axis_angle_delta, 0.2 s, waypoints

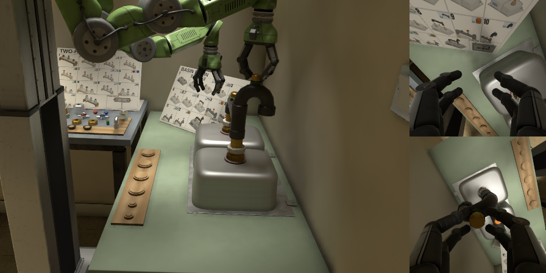R 562 -10 407, 0 0 -100, -92 39 0, 28, tips 18 -22 146, 18 22 146, -18 22 146, -18 -22 146. L 439 404 243, 0 0 -100, 83 -56 0, 58, tips 19 37 146, 18 -37 146, -18 -37 147, -18 37 147. Base. Camera 382 -1053 637, 3 92 -38, 100 -1 5

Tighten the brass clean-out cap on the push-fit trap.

right position: 0.0 0.0 0.0; rotation: 0.00 0.00 1.00 29.0; gripper: 2.8; thumb: 0.0 0.0 0.0; index: 0.0 0.0 0.0; middle: 0.0 0.1 0.0; ring: 0.0 0.0 0.0
left position: 0.0 0.0 0.0; gripper: 5.8; thumb: 0.0 0.0 0.0; index: 0.0 0.0 0.0; middle: 0.0 -0.1 0.0; ring: 0.0 0.0 0.0
base: 0.0 0.0 0.0
